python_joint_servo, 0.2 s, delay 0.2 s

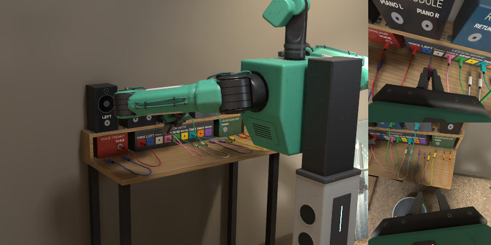R joints 86 86 -66 140 89 -80 35, 433 -333 282, 44 16 -88, 34 -94 0, 37. L joints 79 32 -91 103 40 -77 81, 687 114 111, 64 5 -77, 6 -100 -1, 12. Torso joints 665. Base. Camera -1108 1249 632, 80 -55 -22, -56 -83 1
right.servo_j([1.497, 1.501, -1.149, 2.435, 1.556, -1.399, 0.612])
right.gripper.move(0.037)
left.servo_j([1.380, 0.564, -1.595, 1.795, 0.691, -1.343, 1.415])
left.gripper.move(0.012)
torso.move(0.665)
base.move(0.000, 0.000, 0.000)

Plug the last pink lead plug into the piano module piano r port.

right.servo_j([1.498, 1.500, -1.148, 2.435, 1.556, -1.400, 0.612])
left.servo_j([1.464, 0.628, -1.558, 1.800, 0.815, -1.304, 1.271])
left.gripper.move(0.000)
